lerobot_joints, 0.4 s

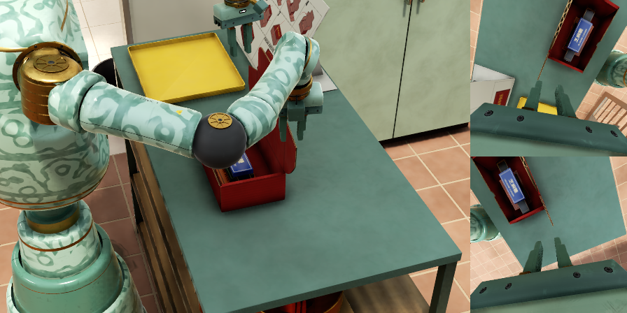R joints 87 43 -82 93 120 -104 4, 513 -209 257, 3 12 -99, 98 -21 1, 24. L joints 87 35 -83 90 120 -105 6, 516 157 253, 1 -12 -99, -99 -16 1, 28. Torso joints 386. Base. Camera 41 -1409 1228, 22 75 -63, 96 -29 -2
{"right_j1.pos": 86.6, "right_j2.pos": 43.1, "right_j3.pos": -82.3, "right_j4.pos": 93.1, "right_j5.pos": 119.7, "right_j6.pos": -103.8, "right_j7.pos": 4.1, "right_grip.pos": 22, "left_j1.pos": 87.0, "left_j2.pos": 35.0, "left_j3.pos": -83.2, "left_j4.pos": 89.6, "left_j5.pos": 119.8, "left_j6.pos": -104.6, "left_j7.pos": 6.3, "left_grip.pos": 25, "t1.pos": 386.2, "forward.pos": 0.0, "left.pos": 0.0, "turn_left.pos": 0.0}

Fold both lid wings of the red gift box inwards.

{"right_j1.pos": 87.0, "right_j2.pos": 38.9, "right_j3.pos": -82.3, "right_j4.pos": 88.7, "right_j5.pos": 119.4, "right_j6.pos": -104.0, "right_j7.pos": 4.0, "right_grip.pos": 22, "left_j1.pos": 86.8, "left_j2.pos": 34.5, "left_j3.pos": -82.2, "left_j4.pos": 84.2, "left_j5.pos": 119.9, "left_j6.pos": -104.5, "left_j7.pos": 3.0, "left_grip.pos": 25, "t1.pos": 386.2, "forward.pos": 0.0, "left.pos": 0.0, "turn_left.pos": 0.0}
